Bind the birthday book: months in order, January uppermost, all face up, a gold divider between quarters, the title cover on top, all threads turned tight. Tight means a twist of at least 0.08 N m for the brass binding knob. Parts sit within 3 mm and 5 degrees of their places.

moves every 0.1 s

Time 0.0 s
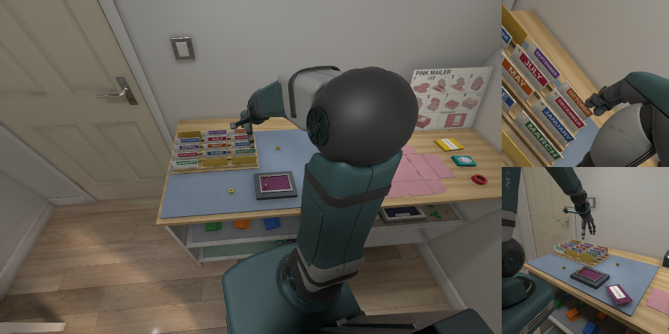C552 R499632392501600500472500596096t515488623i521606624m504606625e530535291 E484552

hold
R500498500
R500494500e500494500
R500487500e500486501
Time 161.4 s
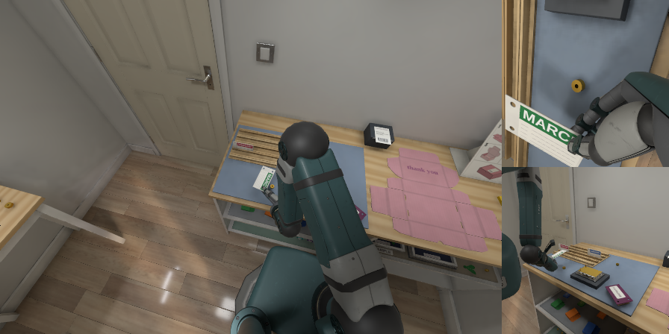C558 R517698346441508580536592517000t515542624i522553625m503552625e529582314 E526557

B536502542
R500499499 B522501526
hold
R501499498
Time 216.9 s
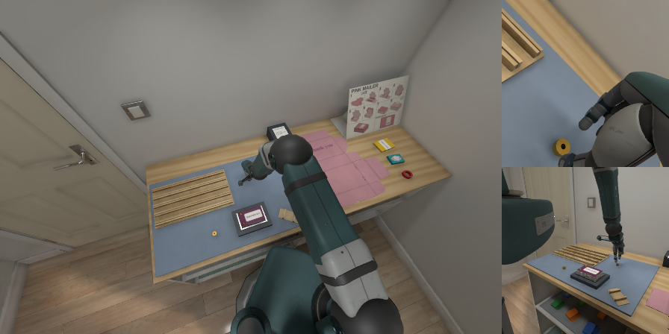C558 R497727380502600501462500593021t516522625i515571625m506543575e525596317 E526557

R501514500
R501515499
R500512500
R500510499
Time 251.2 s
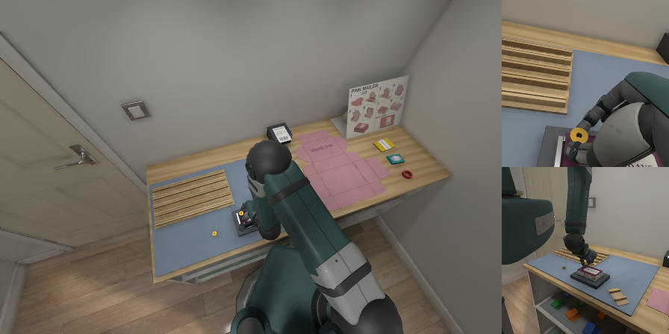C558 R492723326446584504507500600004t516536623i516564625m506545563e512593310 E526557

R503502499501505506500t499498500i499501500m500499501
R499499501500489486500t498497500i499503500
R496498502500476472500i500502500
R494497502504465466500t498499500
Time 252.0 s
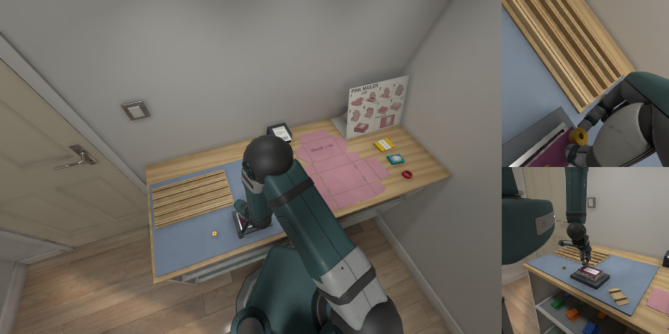C558 R492722326506600507434499575008t516533623i515566625m506544565e510582304 E526557

R497501494528456478500t500497501i499500500m500500510
R499503493532460482500t500504499i500496499m500500505
R500504493533467487500t501509498i501491498m500500499
R500502495523480493500t501513496i502487496
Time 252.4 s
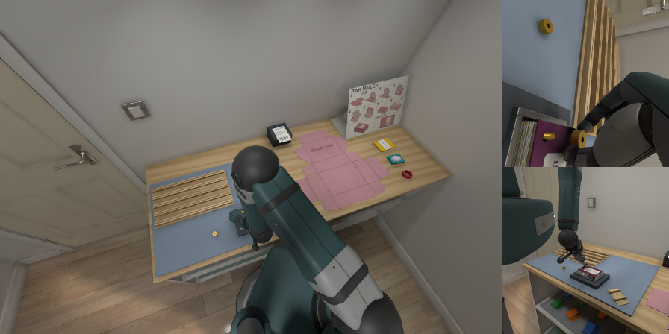C558 R491722326513581557403499524007t515533623i515565625m506543573e504590304 E526557

R500501498508494498500t501513496i502487496
R500499502489509504500m500500497
R500497505474523509500m500500497
R501497506468533514500m500500497
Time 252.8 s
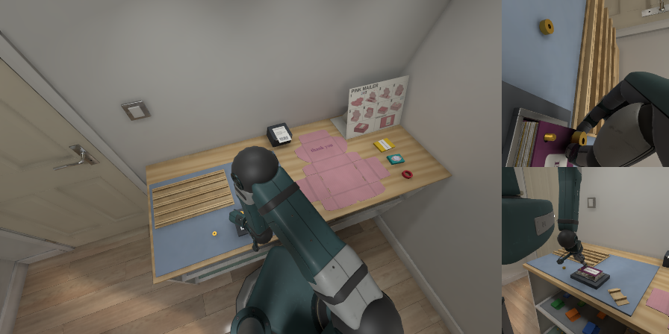C558 R491723326515588546406498534004t515534623i515563624m507544569e505587303 E526557

R502498506469540518500i502488497m500500497
R503499506473544522500m500500497
R505500505477546525500
R507501503482547529500m500500497
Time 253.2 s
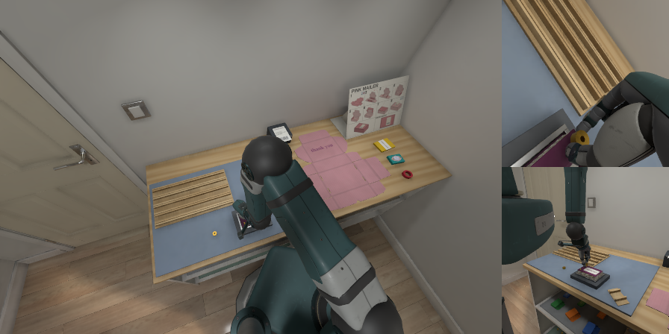C558 R491722326498600500446499584004t516535623i516563625m507544565e511582305 E526557

R509502501487546532500
R509504498493542537500
R510505497498537538500m500501499
R508503497499522525500
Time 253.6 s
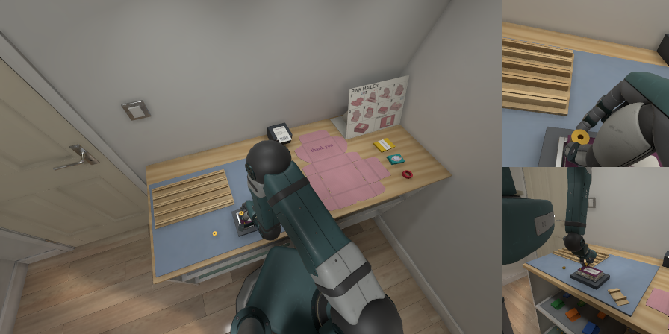C558 R492723326446584504507499600004t517534623i516563625m507544563e512594310 E526557

R505502497500508509500
hold
hold
Rt499509497i501491497
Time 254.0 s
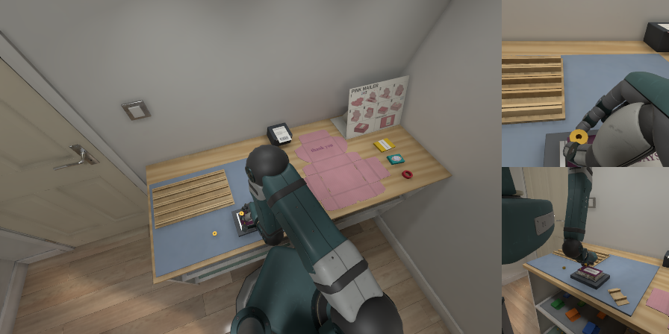C558 R492723326440580508513500599005t518534623i516563625m507545563e512597311 E526557

R503501499499498497500t499503499i500497499
R500499500499488484500t500499500i500501500
R498497501500476472500t500498500i500503500
R496496500504465466500t499499500i500502500
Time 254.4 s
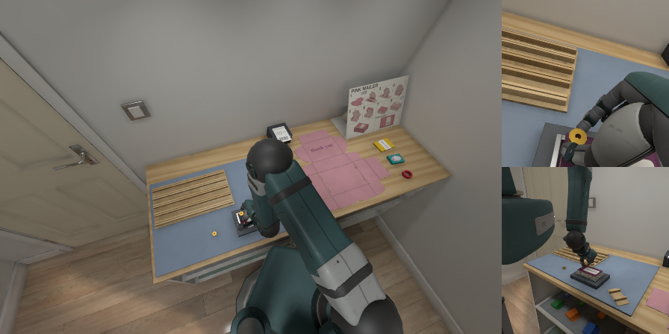C558 R492723326464593497489499599008t520532623i516565625m507545563e512589309 E526557

R494497500508458465500
R494499499513455468500t498499500
R495500497517454472500t496497501i499501500m499499512
R496500495523454475500t497496501i499500500m500499508
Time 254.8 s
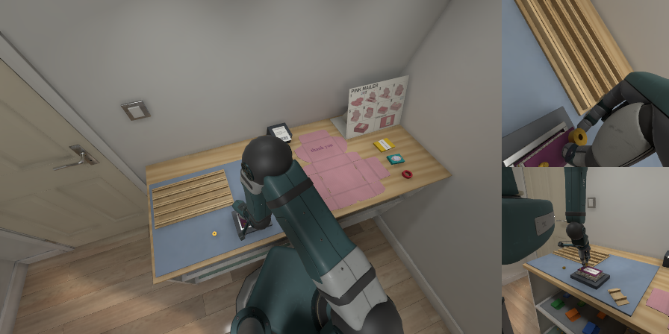C558 R492722326509599512428499569009t518532623i516567625m506543568e510582304 E526557

R497502493528456478500t496499501i499502500m500499510
R499504493532460482500t499502499i501495499m500500503
R500505493533467487500t500508498i501491498m500500499
R500503495523480493500t501512497i502486497m500500497
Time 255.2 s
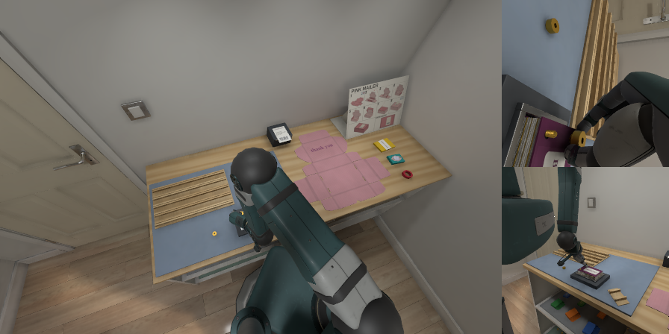C558 R491723325513579560402500521006t515534623i516564625m506543572e504590303 E526557

R501501498508494498500t501512496i501487496m500500497
R500499502489509504500t500508497i501490497m500500497
R500498505474523509500t500504499i501494498m500500497
R501498506468533514500t501502500i501496499m500500497
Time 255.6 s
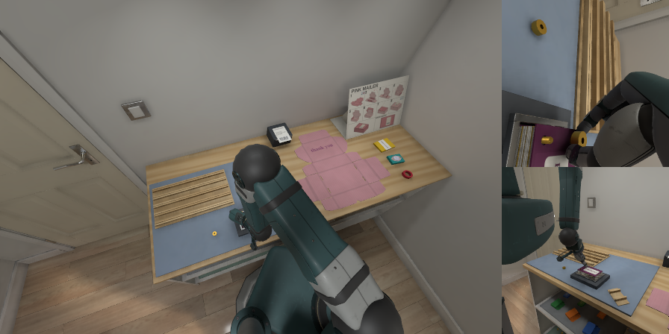C558 R491722326516591539408498540005t514534623i516564624m507543568e505587303 E526557

R502498506469540518500t502505500i501494499m500500497
R504500505473544522500t503506498i501492498m500500497
R505501504477546525500t504508498i501491498m500500497
R506502502482546528500t503509497i501489497
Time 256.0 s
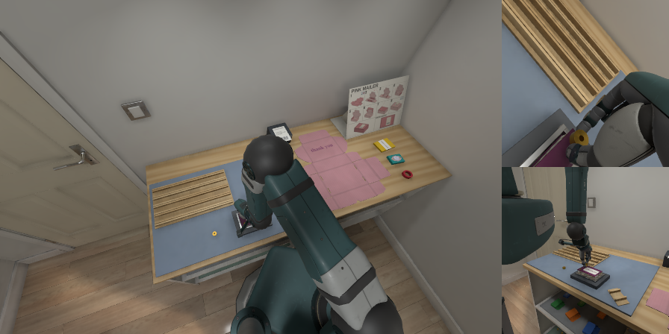C558 R491722326492600497454499589004t515534623i516563625m507543565e511582305 E526557

R508503501488546532500t503510497i502488496m500501498
R508504498494542537500t502511497i502487496
R508505497498537538500t501508497i501491497
R506505498499522525500t500502499i500497499m500500501
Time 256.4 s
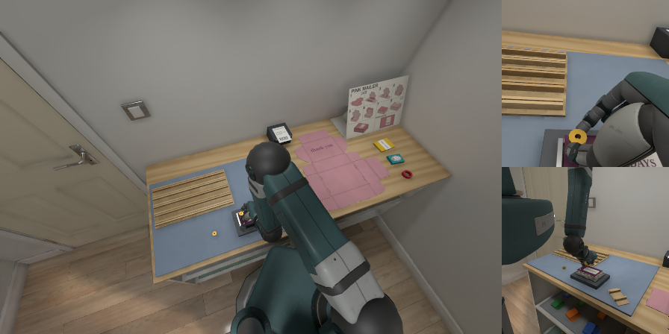C558 R492723326443582506511500599004t515535623i516564625m507544563e512594310 E526557

R503503499500505506500t499498500i499501500m500499501
R499500501501489486500t500497501i500501500
R496498502501476472500i500501500
R494498502504465466500
